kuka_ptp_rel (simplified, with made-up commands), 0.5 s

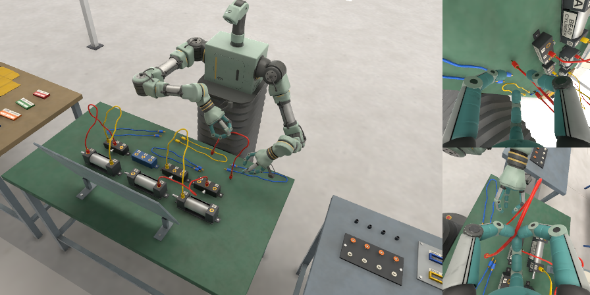R joints 84 16 -80 115 -121 66 -92, 408 152 288, 6 70 -71, 100 -9 0, 6, tips 0 -12 132, 8 6 132, -9 7 131. L joints 9 32 12 119 123 -135 -115, 399 263 114, 20 -59 -78, 95 -8 31, 40, tips 0 29 147, 24 -14 147, -24 -14 146. Torso joints 437. Base. Camera 1346 515 1234, -65 -27 -71, -44 90 6

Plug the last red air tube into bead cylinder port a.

R: PTP_REL {A1 -0.10, A2 -0.02, A3 -0.11, A4 -0.13, A5 -0.04, A6 -0.14, A7 -0.08}
R: GRIP(0.0)
L: PTP_REL {A1 -0.01, A2 0.03, A3 -0.02, A4 0.02, A5 -0.03, A6 0.06, A7 -0.02}
L: GRIP(40.9)
